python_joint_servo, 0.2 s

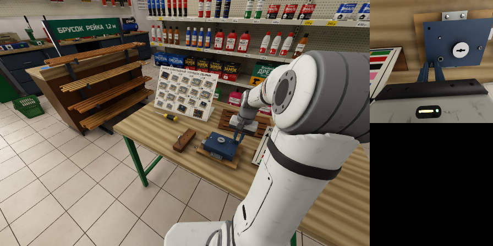R joints 17 8 117 0 55 -166, 461 -123 76, 0 0 -100, 51 86 0, 15. Torso joints 342. Base. Camera 9 148 563, 77 -2 -64, -3 -100 0
arm.servo_j([0.299, 0.145, 2.040, 0.005, 0.955, -2.903])
arm.gripper.move(0.015)
torso.move(0.342)
base.move(0.000, 0.000, 0.000)

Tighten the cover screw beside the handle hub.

arm.servo_j([0.298, 0.149, 2.036, 0.002, 0.962, -2.901])
arm.gripper.move(0.000)
